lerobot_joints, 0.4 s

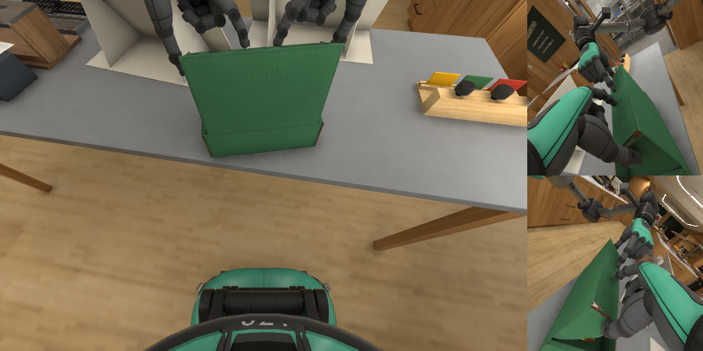R joints 82 39 -43 94 111 -84 -41, 516 -69 216, -4 28 -96, -5 96 28, 46, tips 10 4 124, 23 95 127, 6 35 72, -10 34 66, -20 35 59. L joints 71 43 -32 109 99 -79 -23, 499 75 216, 4 -29 -96, -20 94 -29, 57, tips 25 8 123, 21 -93 125, 6 -36 72, -9 -34 66, -20 -35 59. Torso joints 139. Base. Head 0 47. Camera 189 0 394, 46 0 -89, 0 -100 0
{"right_j1.pos": 82.2, "right_j2.pos": 39.4, "right_j3.pos": -42.8, "right_j4.pos": 94.2, "right_j5.pos": 111.3, "right_j6.pos": -84.1, "right_j7.pos": -41.3, "right_grip.pos": 48, "right_thumb_x.pos": 9.8, "right_thumb_y.pos": 3.7, "right_thumb_z.pos": 124.3, "right_index_x.pos": 22.9, "right_index_y.pos": 94.7, "right_index_z.pos": 126.7, "right_middle_x.pos": 5.7, "right_middle_y.pos": 35.3, "right_middle_z.pos": 72.3, "right_ring_x.pos": -9.5, "right_ring_y.pos": 34.0, "right_ring_z.pos": 66.1, "right_little_x.pos": -19.9, "right_little_y.pos": 35.1, "right_little_z.pos": 58.6, "left_j1.pos": 71.3, "left_j2.pos": 43.2, "left_j3.pos": -31.8, "left_j4.pos": 109.4, "left_j5.pos": 99.0, "left_j6.pos": -79.1, "left_j7.pos": -23.5, "left_grip.pos": 60, "left_thumb_x.pos": 25.3, "left_thumb_y.pos": 7.8, "left_thumb_z.pos": 123.3, "left_index_x.pos": 21.1, "left_index_y.pos": -93.4, "left_index_z.pos": 125.5, "left_middle_x.pos": 6.1, "left_middle_y.pos": -35.8, "left_middle_z.pos": 72.4, "left_ring_x.pos": -9.4, "left_ring_y.pos": -33.5, "left_ring_z.pos": 65.7, "left_little_x.pos": -19.9, "left_little_y.pos": -34.9, "left_little_z.pos": 58.6, "t1.pos": 139.5, "forward.pos": 0.0, "left.pos": 0.0, "turn_left.pos": 0.0, "pan.pos": 0.1, "tilt.pos": 46.9}

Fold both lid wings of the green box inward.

{"right_j1.pos": 82.4, "right_j2.pos": 39.3, "right_j3.pos": -43.2, "right_j4.pos": 94.8, "right_j5.pos": 110.5, "right_j6.pos": -83.6, "right_j7.pos": -40.2, "right_grip.pos": 45, "right_thumb_x.pos": 20.6, "right_thumb_y.pos": -3.9, "right_thumb_z.pos": 123.6, "right_index_x.pos": 23.7, "right_index_y.pos": 93.8, "right_index_z.pos": 126.8, "right_middle_x.pos": 5.6, "right_middle_y.pos": 35.5, "right_middle_z.pos": 72.7, "right_ring_x.pos": -9.7, "right_ring_y.pos": 34.0, "right_ring_z.pos": 65.7, "right_little_x.pos": -19.6, "right_little_y.pos": 35.7, "right_little_z.pos": 59.7, "left_j1.pos": 72.1, "left_j2.pos": 42.7, "left_j3.pos": -32.5, "left_j4.pos": 109.6, "left_j5.pos": 97.9, "left_j6.pos": -78.9, "left_j7.pos": -21.9, "left_grip.pos": 33, "left_thumb_x.pos": 16.8, "left_thumb_y.pos": -27.9, "left_thumb_z.pos": 122.0, "left_index_x.pos": 20.9, "left_index_y.pos": -94.0, "left_index_z.pos": 125.4, "left_middle_x.pos": 6.0, "left_middle_y.pos": -36.2, "left_middle_z.pos": 72.9, "left_ring_x.pos": -9.6, "left_ring_y.pos": -33.4, "left_ring_z.pos": 65.6, "left_little_x.pos": -19.2, "left_little_y.pos": -35.1, "left_little_z.pos": 58.9, "t1.pos": 139.4, "forward.pos": -0.2, "left.pos": -0.1, "turn_left.pos": 0.0, "pan.pos": 0.2, "tilt.pos": 46.9}
